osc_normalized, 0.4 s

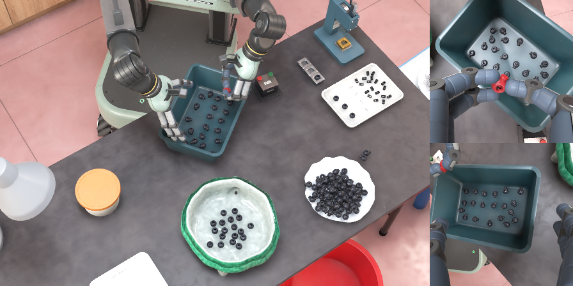R 602 219 909, -20 45 -87, 98 2 -21, 126, tips 0 -75 146, 12 74 147, -12 74 147. L 504 313 878, 30 -37 -88, -88 -47 -10, 4, tips 0 12 129, 12 -10 130, -12 -9 130. Camera 1510 472 2423, -48 -9 -87, -20 98 1

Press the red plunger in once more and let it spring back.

[0.053, -0.112, 0.004, -0.028, -0.156, 0.224, -1.00, 0.000, 0.000, 0.000, 0.000, 0.000, 0.000, 0.000, 0.000, 0.000, 0.035, -0.182, -0.118, 0.070, -0.020, -0.456, 1.00, 0.000, 0.000, 0.000, 0.000, 0.000, 0.000, 0.000, 0.000, 0.000]
